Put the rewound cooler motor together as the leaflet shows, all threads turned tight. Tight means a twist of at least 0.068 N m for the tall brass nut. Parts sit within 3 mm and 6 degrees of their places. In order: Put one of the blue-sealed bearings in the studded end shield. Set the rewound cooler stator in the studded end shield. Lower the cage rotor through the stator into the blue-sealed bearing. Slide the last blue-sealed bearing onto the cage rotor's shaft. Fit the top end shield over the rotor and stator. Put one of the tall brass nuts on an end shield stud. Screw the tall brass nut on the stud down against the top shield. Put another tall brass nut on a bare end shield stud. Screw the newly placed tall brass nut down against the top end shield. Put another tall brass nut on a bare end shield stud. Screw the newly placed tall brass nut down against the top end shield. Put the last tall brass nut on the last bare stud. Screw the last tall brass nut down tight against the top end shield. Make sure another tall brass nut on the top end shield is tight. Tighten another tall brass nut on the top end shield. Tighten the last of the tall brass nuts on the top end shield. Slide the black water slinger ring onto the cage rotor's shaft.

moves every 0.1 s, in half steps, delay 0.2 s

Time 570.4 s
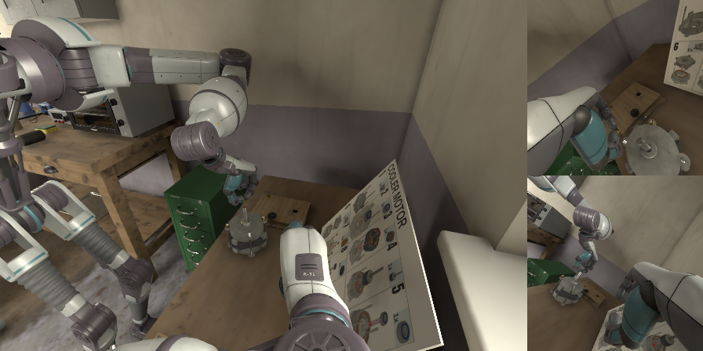C531 R510592325507582556510443582019t524531633i525586635m508554593e399575262 L479606397499600498444498417000t524456633i528432636m508444579e471526486

L495522491e509490478
L499522494e506496485
hold
hold
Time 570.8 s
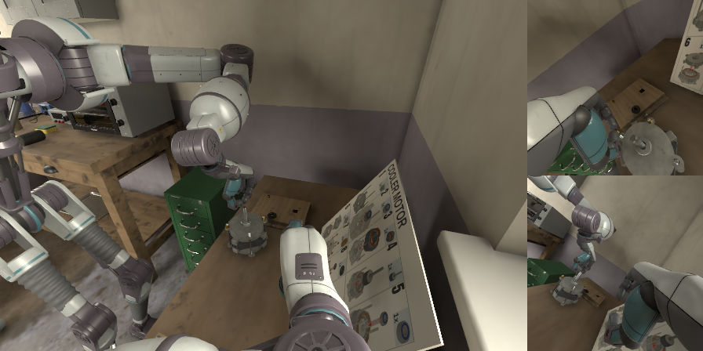C531 R510592325507582556510443582019t524531633i525586635m508554593e399575262 L477608395498600498451497413000t524456633i528432636m508444579e474522479

hold
hold
L498504502
L499506504
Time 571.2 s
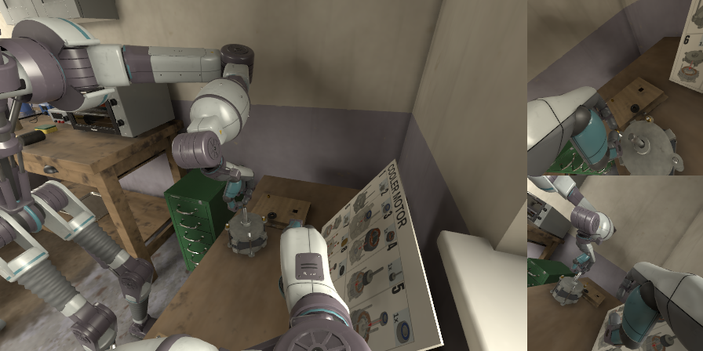C531 R510592325507582556510443582019t524531633i525586635m508554593e399576262 L477609395498600498451497413000t524456633i528432636m508444579e474522479

L498506502
hold
L500504500
L500504500
